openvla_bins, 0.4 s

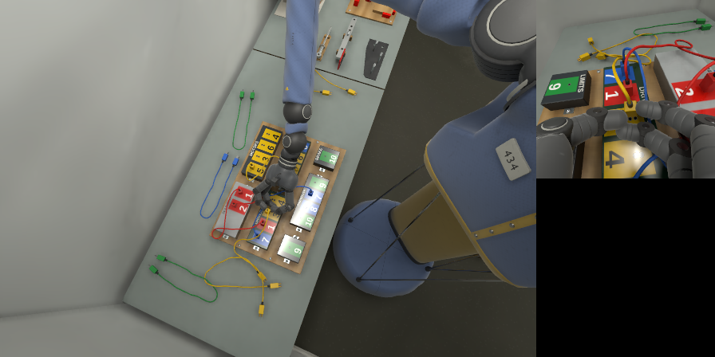R 10 111 1111, -28 86 42, -84 -43 33, 0, tips 0 -9 159, 15 21 161, -15 -1 158. Base. Camera 2005, -5 -32 -95

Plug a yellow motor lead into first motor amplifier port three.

129 125 129 136 132 117 0 128 126 129 128 129 129 128 129 129 128 128 128
